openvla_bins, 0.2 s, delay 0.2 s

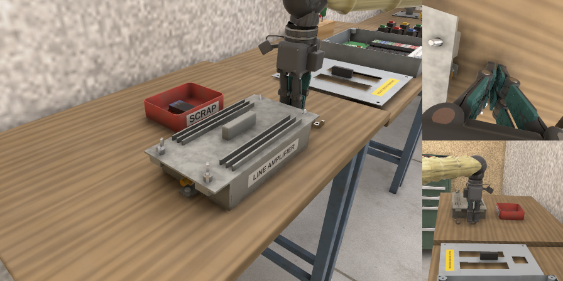R 180 -77 733, 1 85 52, 68 -39 62, 3. Camera 352, -1 -85 -52

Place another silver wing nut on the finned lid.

127 120 123 128 115 120 0
